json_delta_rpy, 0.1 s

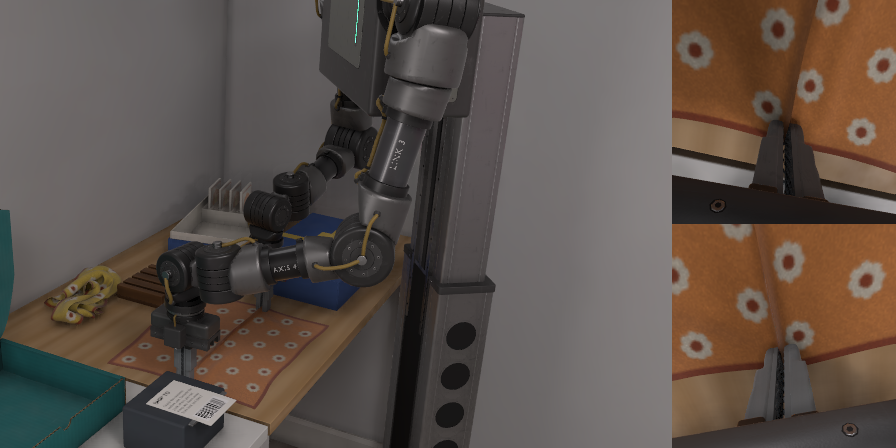R 232 -114 773, 0 0 -100, 82 -58 0, 4. L 412 138 773, 0 0 -100, -82 58 0, 4. Base. Camera 516 1399 1560, -25 -90 -36, -97 24 7

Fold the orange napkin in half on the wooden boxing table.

{"right": {"grip": 0.06}, "left": {"grip": 0.00}}
